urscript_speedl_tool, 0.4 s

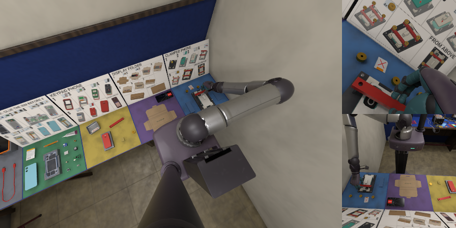R 290 866 556, -3 100 3, -39 -3 92, 14, tips 16 32 124, 24 60 125, 6 61 124, -10 43 56, -22 42 51. Base. Camera 933, 0 93 36, 100 0 0

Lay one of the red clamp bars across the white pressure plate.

speedl(in_tool([-0.001, -0.002, 0.034, 0.00, 0.00, 0.00]), a=5)
rq_move(255)
set_thumb([0.000, 0.000, 0.000])
set_index([0.000, 0.000, 0.000])
set_middle([0.000, 0.000, 0.000])
set_ring([0.000, 0.000, 0.000])
set_little([0.000, 0.000, 0.000])
set_base([0.000, 0.000, 0.000])
